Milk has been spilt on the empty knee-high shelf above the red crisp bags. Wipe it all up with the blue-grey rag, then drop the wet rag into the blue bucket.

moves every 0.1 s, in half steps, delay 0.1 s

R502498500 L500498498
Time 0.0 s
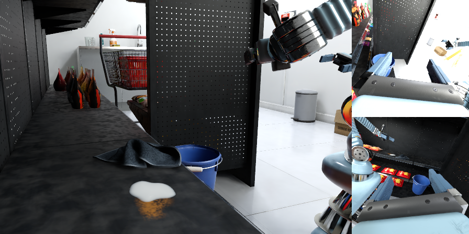C511 R664502556412509454454463581094e743458519 L560496439507512599599484495094e628455387

L490502497496496499500
L471510498489488495500
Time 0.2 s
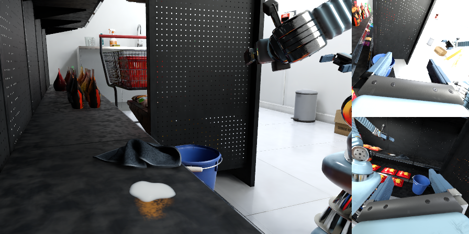C511 R664502556412509454454463581094e743458519 L559496439506513599599484496094e628455387

R500496498 L455520496483480490500
L443526494478474487500
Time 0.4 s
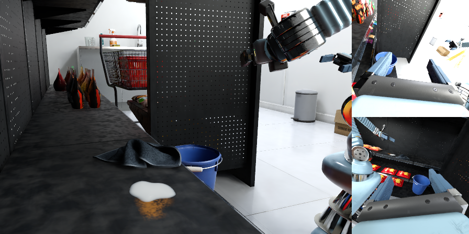C511 R664502556412509454454463581094e743458519 L554499439500519598598481504094e626453390

L438528492478472487500
L436528491478472489500
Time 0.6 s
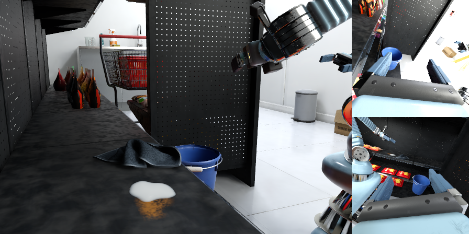C511 R664502556412509454454463581094e743458519 L548502438491527596596477516094e624451394

L438528490476472487500
L438528490476470487500
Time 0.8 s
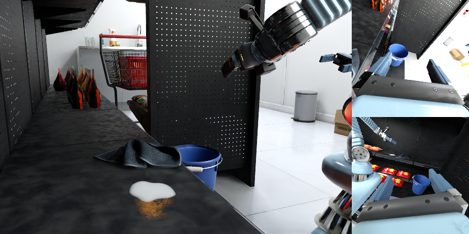C511 R664502556412509454454463581094e743458519 L541505437483536592593474527094e621449398

L438526490476470487500
L438526490476472487500
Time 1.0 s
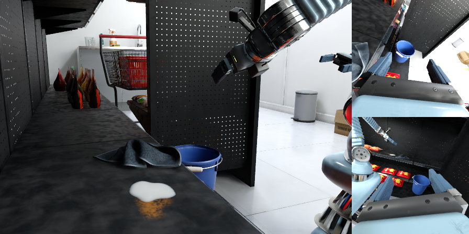C511 R664502556412509454454463581094e743458519 L534508436476545586588472539094e619448401

L438528488476472489500
L438528488476472489500
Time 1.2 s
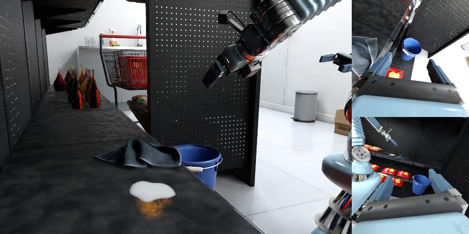C511 R664502556412509454454463581094e743458519 L529511436471551581584472547094e618447403

L442526488476472487500
L440526486474470487500
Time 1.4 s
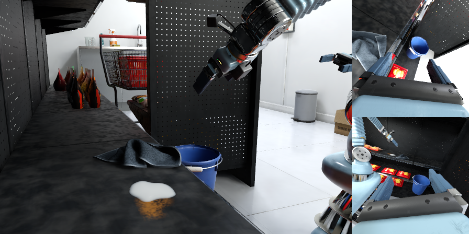C511 R664502556412509454454463581094e743458519 L521515434465561571575473560094e613446408

L440526486476470487500
L440526488476472487500
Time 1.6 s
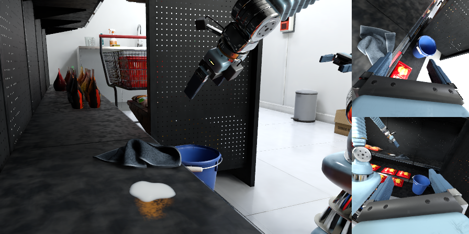C511 R664502556412509454454463581094e743458519 L514518433461569561567476570094e609446412

L442526488476472489500
L443526486476472489500
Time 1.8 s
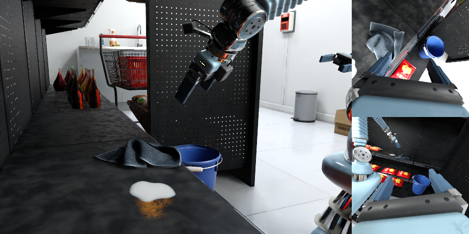C511 R664502556412509454454463581094e743458519 L508521432459576551558479578094e605446415

L443524486476472487500
L444524488476472487500
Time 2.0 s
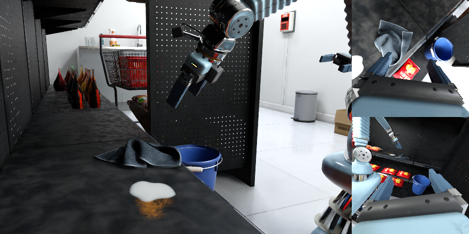C511 R664502556412509454454463581094e743458519 L502524430458582540549484586094e600447418

L444524488476472489500
L445524485476472489500
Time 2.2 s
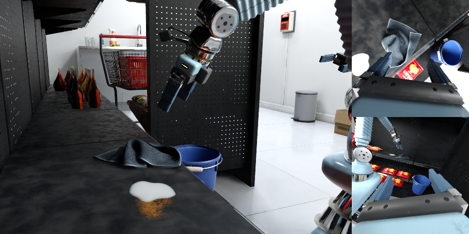C511 R664502556412509454454463581094e743458519 L496527429459587528540489591094e595449422

L450520487478474489500
L460516491481478491500
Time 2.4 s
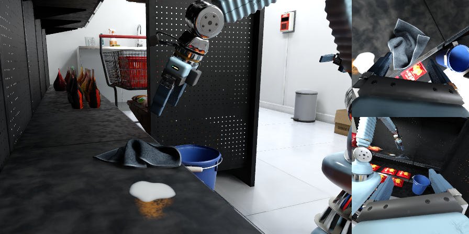C511 R664502556412509454454463581094e743458519 L490529428461590517530495595094e589451425

L475510493487486494500
L489502495
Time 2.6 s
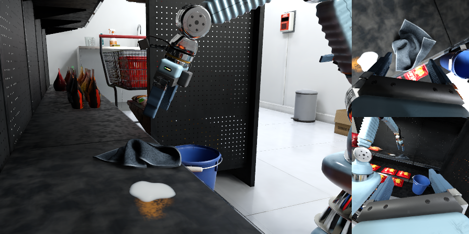C511 R663502556412509454454463581094e743458519 L487531427462592510525499597094e585453427

hold
hold
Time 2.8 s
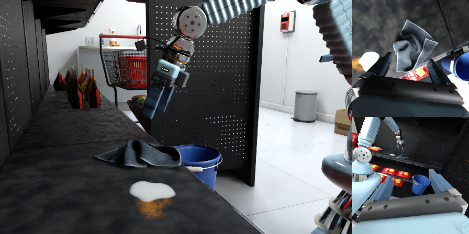C511 R664502556412509454454463581094e743458519 L487531427463592510524500597094e585453428

hold
hold
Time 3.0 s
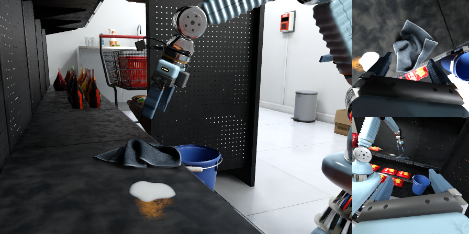C511 R664502556412509454454463581094e743458519 L487531427462592510524500597094e585453428

hold
L504494499
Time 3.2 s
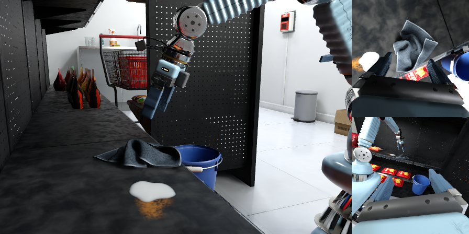C511 R664502556412509454454463581094e743458519 L487531427462592510524500597094e585453428

L504492499
hold
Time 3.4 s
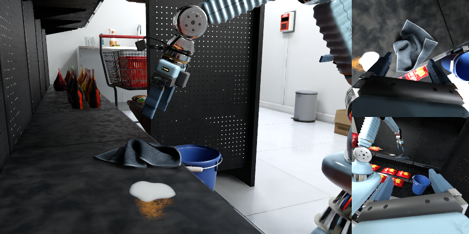C511 R664502556412509454454463581094e743458519 L487531427462592510524500597094e585453427

hold
L500500500
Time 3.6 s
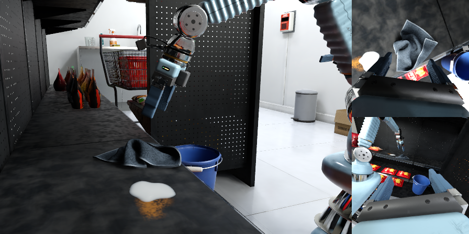C511 R664502556412509454454463581094e743458519 L487531427462592510524500597094e585453427

L494520503
L487544506500502498500
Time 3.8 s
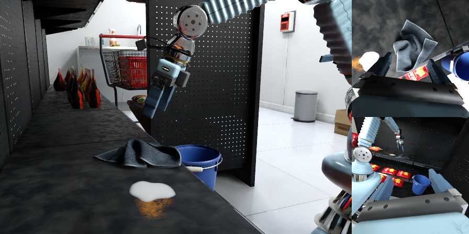C511 R664502556412509454454463581094e743458519 L487532427462592510524500597094e584453428

L477566511497504494500
L473574512497504494500
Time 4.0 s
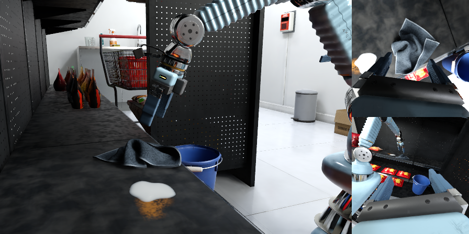C511 R664502556412509454454463581094e743458519 L484539428464593509526500597094e579456430

L476574513499502496500
L479564509500502498500
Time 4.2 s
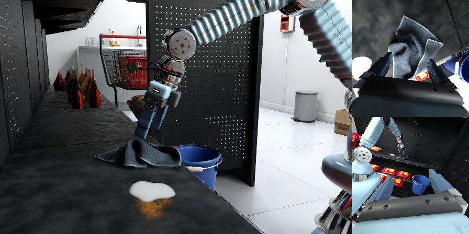C511 R663502556412509454454463581094e743458519 L481548430466594509526500596094e574460433

L485550508
L487540506
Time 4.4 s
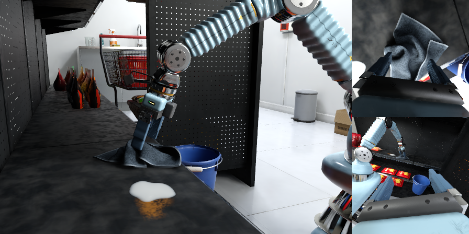C511 R663502556412509454454463581094e743458519 L479554431467594509527500596094e570464434

L488530504500500500500
L490526503
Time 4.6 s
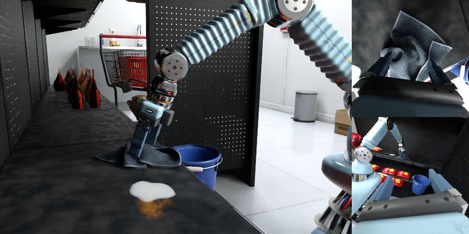C511 R664502556412509454454463581094e743458519 L478558431467594509527500596094e568466435

L494516501
hold
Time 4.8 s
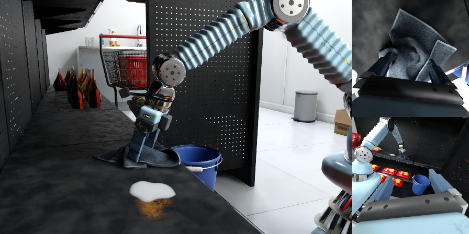C511 R664502556412509454454463581094e743458519 L477560431467594509527500596094e566467435

hold
L502500500500500500490
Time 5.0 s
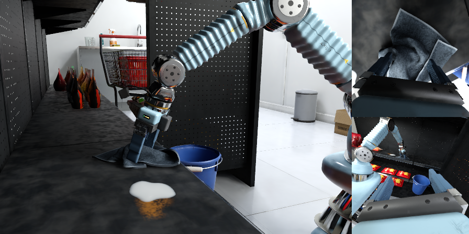C511 R664502556412509454454463581094e743458519 L477560431467594509527500596094e566467435

L502498500500500500490
L502498500500500500490
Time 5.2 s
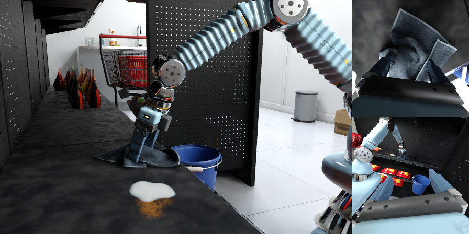C511 R664502556412509454454463581094e743458519 L477560431467594509527500596084e566467435

L502498500500500500490
L502498500500500500490
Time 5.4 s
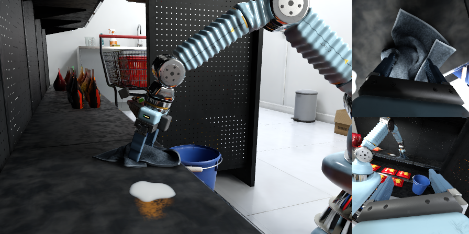C511 R664502556412509454454463581094e743458519 L477560431467594509527500596074e566467435

L502498500500500500490
L502496500500500500490
